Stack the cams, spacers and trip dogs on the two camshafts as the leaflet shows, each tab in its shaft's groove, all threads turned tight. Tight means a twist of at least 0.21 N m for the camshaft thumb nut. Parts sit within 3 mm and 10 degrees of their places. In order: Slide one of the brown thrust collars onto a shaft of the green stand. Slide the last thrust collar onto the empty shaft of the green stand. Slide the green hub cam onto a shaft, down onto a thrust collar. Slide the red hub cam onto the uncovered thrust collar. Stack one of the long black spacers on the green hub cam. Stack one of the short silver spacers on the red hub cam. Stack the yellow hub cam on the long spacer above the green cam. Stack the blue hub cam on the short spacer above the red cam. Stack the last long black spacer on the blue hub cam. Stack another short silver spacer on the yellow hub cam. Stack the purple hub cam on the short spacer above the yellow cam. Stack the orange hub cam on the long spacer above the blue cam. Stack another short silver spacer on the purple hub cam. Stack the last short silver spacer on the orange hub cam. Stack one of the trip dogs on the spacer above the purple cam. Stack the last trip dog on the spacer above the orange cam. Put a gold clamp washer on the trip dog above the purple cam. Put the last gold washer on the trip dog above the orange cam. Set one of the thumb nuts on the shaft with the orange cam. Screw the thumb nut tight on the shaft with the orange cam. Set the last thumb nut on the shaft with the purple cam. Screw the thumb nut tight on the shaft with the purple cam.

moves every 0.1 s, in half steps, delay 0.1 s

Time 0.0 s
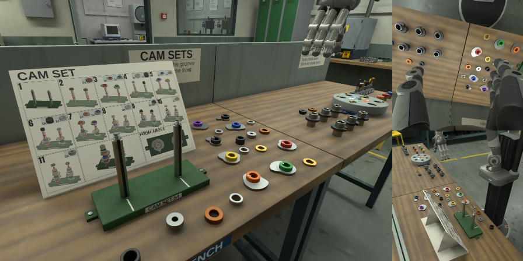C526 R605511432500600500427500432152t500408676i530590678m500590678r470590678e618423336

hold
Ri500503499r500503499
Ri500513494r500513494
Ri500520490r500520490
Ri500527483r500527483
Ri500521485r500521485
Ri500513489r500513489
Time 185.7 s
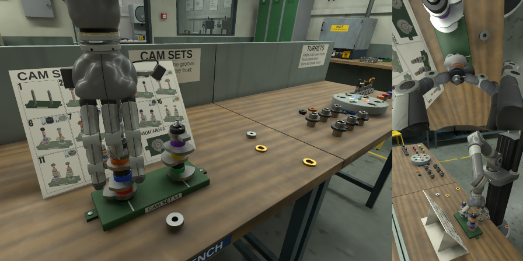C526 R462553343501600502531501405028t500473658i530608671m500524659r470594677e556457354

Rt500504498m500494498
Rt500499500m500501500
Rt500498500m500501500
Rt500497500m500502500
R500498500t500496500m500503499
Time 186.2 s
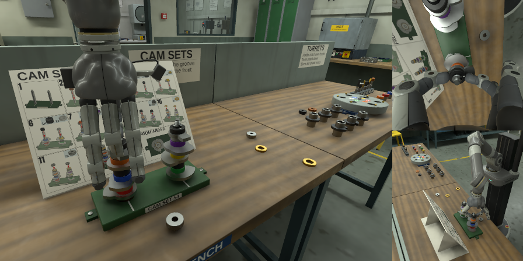C526 R462553343501600502531501405032t500471658i530608671m500526660r470594677e556457354

Rt500491501i500508494m500509500r500515492
R502496499t500493500i500507495r500517491
R502492499t500496500i500513490r500520488
R502478501i500510492r500516489
R508462506i500505496r500513490
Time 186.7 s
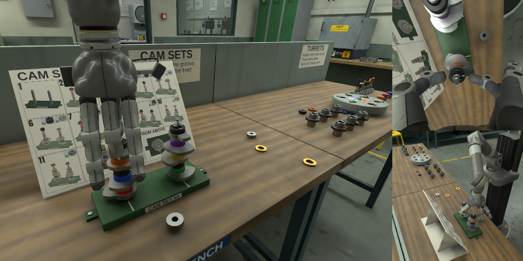C526 R462551343501600502531501405048t500463658i530617664m500534660r470614666e556456354

R533448522i500506495
R559444539500502500500r500504496
R583456555500508500500i500504496e579450521
R598478565499514498500
R606494569499516498500
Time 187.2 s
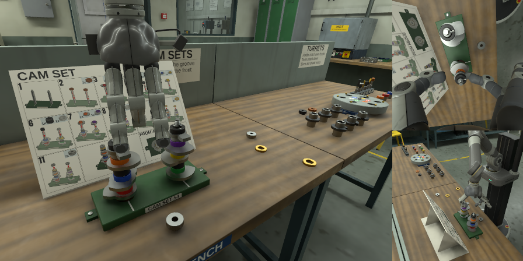C526 R477539353501600502527502404048t500463658i530624658m500535660r470624657e574443357

R606500569498518499500
R606506569498520499500
R604516570498522501500
R601526567498522501500
R598536565499522498500
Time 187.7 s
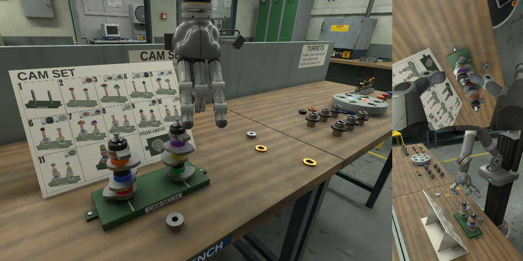C526 R506541372500600500508500400048t500463658i530624657m500535660r470624657e597433356

R594548564499524498500e548494507
R591558561498524501500
R590564559498522501500
R588566558500520500500
R585568556500520500500
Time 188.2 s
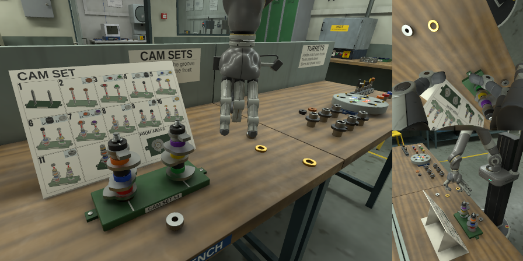C526 R532556389500600499486499401048t500463658i530624657m500535660r470624657e609433359

R585570556500518500500
R582568553500514500500
R574566547500512500500
R554556534500508500500
R531542520
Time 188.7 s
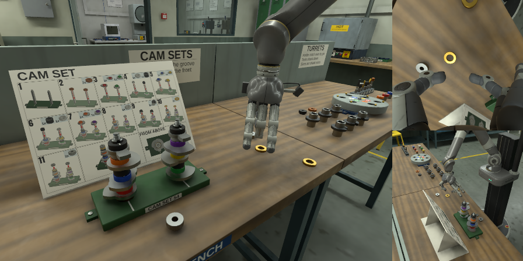C526 R554575404499600498472498404048t500463658i530624657m500535660r470624657e615439369

R513522509
R502506501502500499500
hold
hold
hold
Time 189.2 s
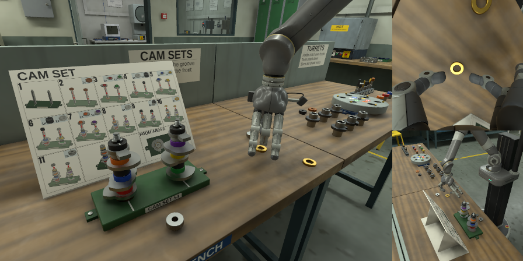C526 R556580406499600498472498404048t500463658i530624657m500535660r470624657e615440370

R500514500
R500530500
R498536501
R500532500
R500522500
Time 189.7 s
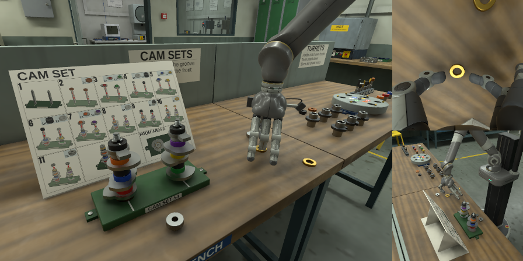C526 R556586406499600498471498404048t500463658i530624657m500535660r470624657e613444374

R499512498
R500506500
hold
hold
R500498500
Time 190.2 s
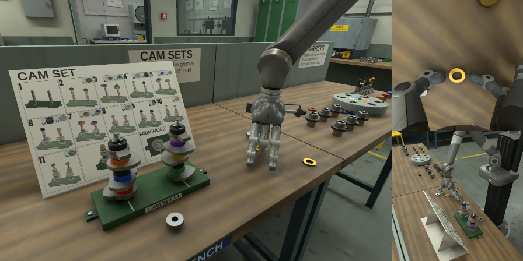C526 R556589406499600498471498404048t500463658i530624657m500535660r470624657e613444375

hold
hold
Rt500505500m500495500
hold
Rt500504500m500495500
Rt500506500m500495500
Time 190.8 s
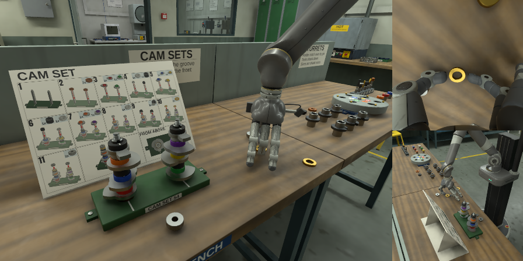C526 R556588406499600498471498404040t500467658i530624657m500530660r470624657e613444375

Rm500495501
Rt500505500m500495500
Rm500495500
Rt500503500m500495500
Rt500499499m500498499
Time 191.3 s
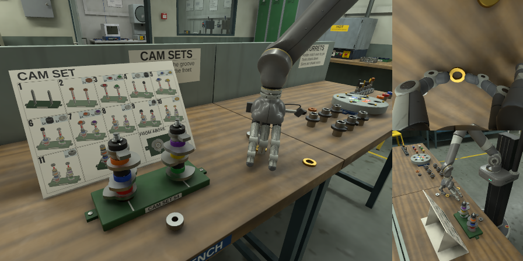C526 R556588406499600498471498404029t500472659i530624657m500525661r470624657e613444375

Rt500502498i500495504m500493497r500496504
Rt500505497i500493506m500490495r500493506
Rt500506497i500492506m500489495r500493506
Rt500508497i500492506m500488495r500492506
Ri500492506r500492506
Ri500492505r500492506
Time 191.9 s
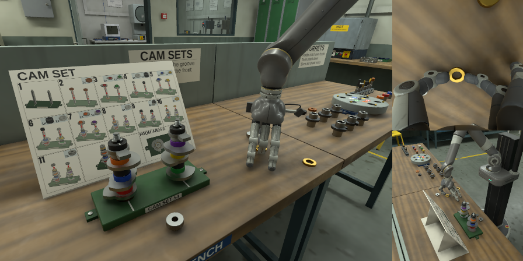C526 R556588406499600498471498404029t500471658i530615664m500524660r470615664e613444375

Ri500492505r500492505
Ri500492505r500492505
R499494498t500508496i500492505r500492505
R496480495i500492505r500492505
R486464481i500492505r500492504
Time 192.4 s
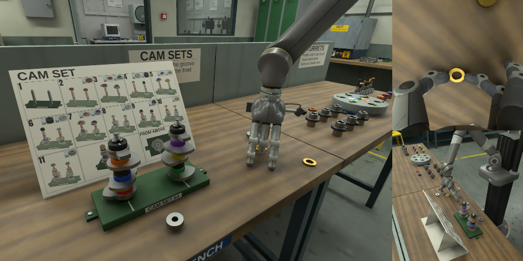C526 R556587405499600498472498404029t500471658i530605671m500524660r470606671e613443374

R472448460502498499500i500491504
R455438440502494499500i500494503r500496502
R444434423499492498500i500496502r500495502
R436434415498490499500e485470450
R429434412498488501500e485474454
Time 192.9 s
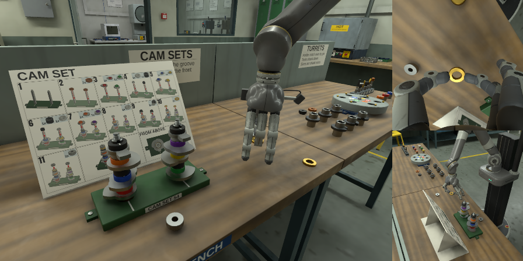C526 R545571390500600499476499403029t500471658i530595676m500524660r470596676e610434360

R422434418498488501500e478480461
R412434428500488500500e471488473
R404434441498486501500e465498487
R399434454498486501500e458508500
R396438464498488501500
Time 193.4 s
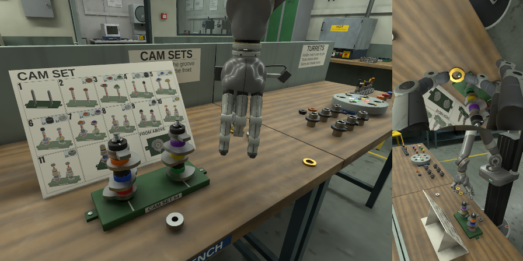C526 R519551369500600499489499401029t500471658i530595677m500524660r470595676e601431353

R391440469498490501500
R398448478500492500500
R411462482500494500500
R433482486501496502500
R458506491
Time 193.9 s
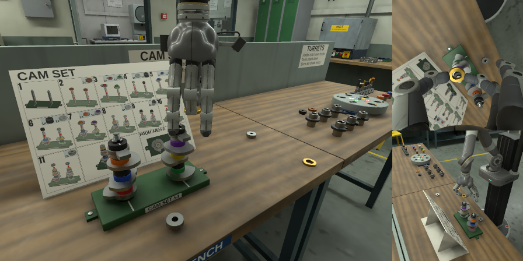C526 R494539363501600498496498400029t500471658i530595677m500524660r470595676e586438357

R480514495501498502500
R494508500
hold
hold
hold
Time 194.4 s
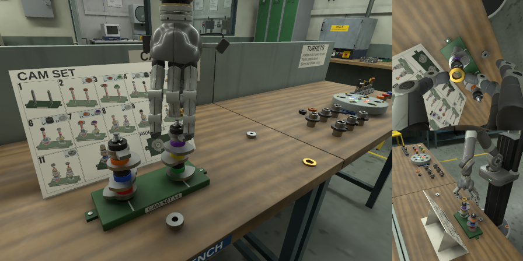C526 R490541362500600499497499400029t500471658i530595677m500524660r470595676e584439357

R500504500499500498500
R500510500
R498516501501500498500
R500518500
R500516500
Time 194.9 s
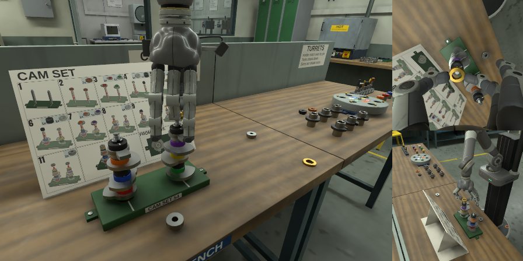C526 R490544362501600499497499400029t500471658i530595677m500524660r470595676e582440358

R502516499
R500516500
R500514500
R500508500
R500504500
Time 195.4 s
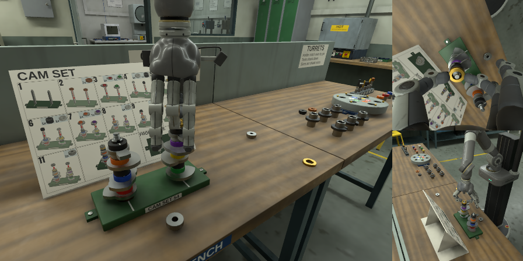C526 R490548362502600499497499400029t500471658i530595677m500524660r470595676e581442359

hold
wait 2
R500500500t500504498m500494497
R500502500t500500501m500499500
Rt500498500m500502500
R501498502t500497500m500503500
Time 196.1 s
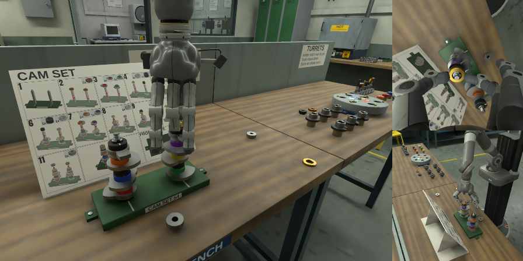C526 R490549362501600499497499400029t500471659i530595677m500524660r470595676e580442359

R501496502t500495500m500505500
R504494501t500492500i500514493m500510500r500514493
R515490502t500494500i500517491m500508500r500517491
R533490507i500521487r500517490
R565502516498502501500i500517488r500516489
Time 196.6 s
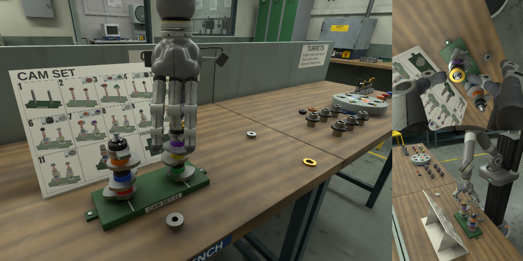C526 R492547363501600499497499400046t500464658i530609670m500533660r470608669e584439358

R595516525i500510492r500513490e569470493
R612528526500502500500i500505495r500509493e576468488
R618534526500504500500i500505496
R619538528500504500500r500504496
R619538530499504498500r500503497
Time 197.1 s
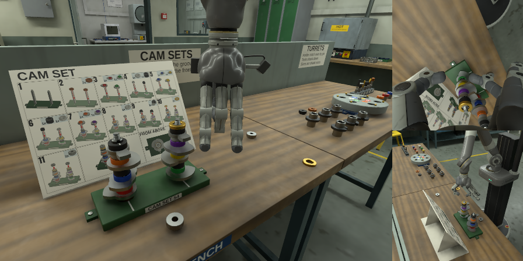C526 R520554369500600499495499400048t500463658i530620661m500534660r470622659e604431354

R619538530499506498500i500505496r500503497
R619540528500506500500r500504496
R618540526500504500500i500502498
R619538528500504500500
R619538530499504498500r500503497
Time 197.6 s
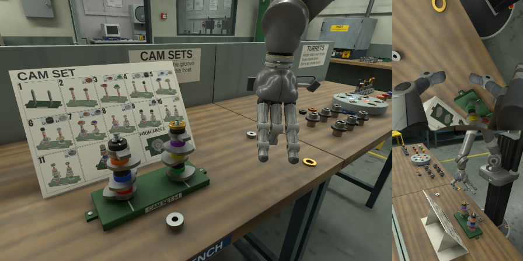C526 R553565378500600499490499400048t500463658i530625657m500534660r470622659e618426346

R619538528499504498500
R612540528500504500500
R603542524
R573540516
R543534511501502498500
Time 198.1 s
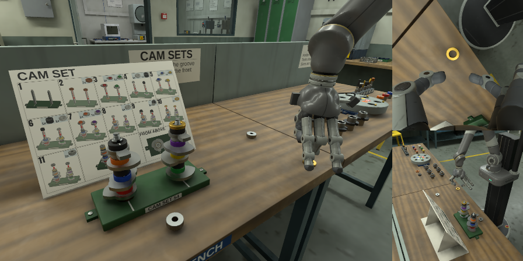C526 R584576385499600498487498401048t500463658i530625657m500534660r470621660e628427348

R518520505r500503497
hold
R500498500
Rr500503497
R500502500
